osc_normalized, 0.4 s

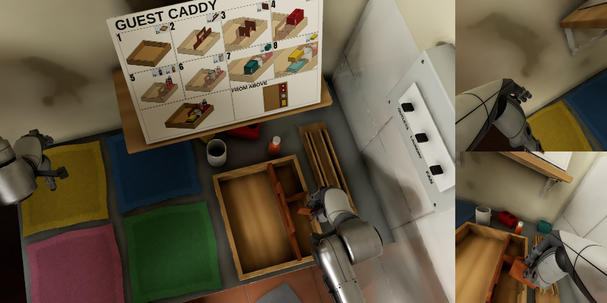R 376 -657 983, 10 19 -98, 93 -38 2, 0, tips 17 40 134, 26 57 136, 6 57 135, -11 56 132. L 673 -53 1100, 0 0 -100, -100 0 0, 104, tips 9 10 133, 25 -112 135, 6 -113 135, -11 -113 131. Base. Camera 229 -355 2083, 32 -12 -94, -32 -95 1

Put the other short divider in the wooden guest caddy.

[-0.051, 0.098, -0.054, -0.010, -0.029, 0.381, 1.00, 0.000, 0.000, 0.000, 0.000, 0.000, 0.000, 0.000, 0.000, 0.000, 0.000, 0.000, 0.000, 0.000, 0.000, 0.000, 0.000, 0.000, 0.000, -1.00, 0.000, 0.000, 0.000, 0.000, 0.000, 0.000, 0.000, 0.000, 0.000, 0.000, 0.000, 0.000, 0.000, 0.000, 0.000]
